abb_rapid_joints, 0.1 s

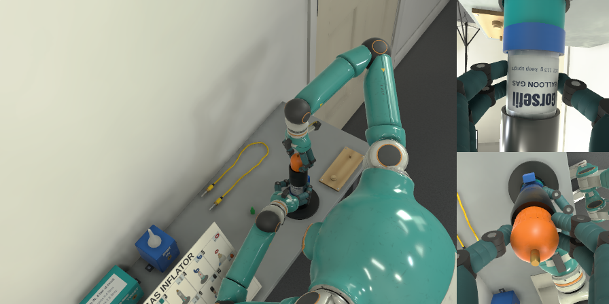R joints 119 92 -82 139 -68 85 96, 322 -236 249, 0 -1 -100, -91 41 0, 37, tips 0 -27 146, 12 26 147, -12 27 147. L joints 67 23 -67 110 -130 35 93, 322 -232 115, 0 -91 -41, 100 -1 1, 41, tips 0 29 145, 12 -30 146, -12 -28 146. Torso joints 438. Base. Camera -88 671 1637, 36 -49 -80, -88 -47 -11
T_ROB_R: MoveAbsJ [119.3,92.4,-81.9,139.1,-68.3,85.1,95.7], vmax, fine, tool0;
T_ROB_R: g_MoveTo 36.6;
T_ROB_R: Set_thumb [0.0,-26.8,145.7];
T_ROB_R: Set_index [11.5,26.3,146.6];
T_ROB_R: Set_middle [-11.5,27.5,146.5];
T_ROB_L: MoveAbsJ [66.7,22.8,-66.6,110.3,-130.3,34.9,93.0], vmax, fine, tool0;
T_ROB_L: g_MoveTo 40.7;
T_ROB_L: Set_thumb [0.0,28.8,145.1];
T_ROB_L: Set_index [11.5,-29.6,146.1];
T_ROB_L: Set_middle [-11.5,-28.4,146.1];
Set_torso [437.5];
Set_base [0.0,0.0,0.0];

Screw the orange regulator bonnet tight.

T_ROB_R: MoveAbsJ [121.6,92.5,-84.6,139.0,-68.1,84.4,121.2], vmax, fine, tool0;
T_ROB_R: g_MoveTo 21.7;
T_ROB_R: Set_thumb [0.0,-11.5,141.4];
T_ROB_R: Set_index [11.5,14.6,143.6];
T_ROB_R: Set_middle [-11.5,15.7,143.5];
T_ROB_L: MoveAbsJ [66.7,22.6,-66.6,110.2,-130.3,34.9,93.0], vmax, fine, tool0;
T_ROB_L: g_MoveTo 26.2;
T_ROB_L: Set_thumb [0.0,-2.3,133.0];
T_ROB_L: Set_index [11.5,-3.0,137.3];
T_ROB_L: Set_middle [-11.5,-1.7,136.4];
Set_base [-0.1,-0.2,0.0];
